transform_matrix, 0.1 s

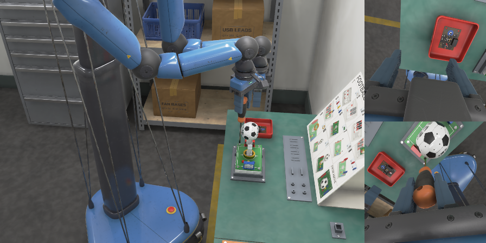R 420 207 211, 0 0 -100, 1 -100 0, 33. L 342 408 116, 0 0 -100, 59 -81 0, 84. Base. Camera 1123 -775 1045, -57 56 -60, 72 70 -3
right matrix: 1.000 0.011 -0.002 0.420 0.011 -1.000 0.003 0.207 -0.002 -0.003 -1.000 0.211; gripper: 0.033
left matrix: 0.810 0.586 0.004 0.342 0.586 -0.810 0.001 0.408 0.004 0.002 -1.000 0.116; gripper: 0.084
base: 0.000 0.000 0.000

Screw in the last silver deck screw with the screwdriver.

right matrix: 0.994 -0.110 -0.002 0.420 -0.110 -0.994 0.002 0.207 -0.002 -0.002 -1.000 0.204; gripper: 0.000
left matrix: 0.810 0.586 0.004 0.342 0.586 -0.810 0.001 0.408 0.004 0.001 -1.000 0.116
